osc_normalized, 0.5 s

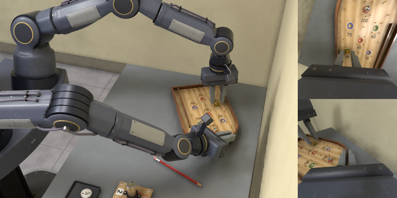R 734 133 41, 57 73 -38, 80 -59 5, 7. L 665 290 43, 2 -4 -100, -90 -43 0, 24. Camera 787 -671 893, -27 70 -66, 95 32 -4

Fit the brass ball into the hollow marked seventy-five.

[0.000, -0.001, 0.000, 0.000, 0.000, 0.000, 1.00, 0.004, -0.003, -0.088, 0.000, 0.000, 0.000, 0.57]
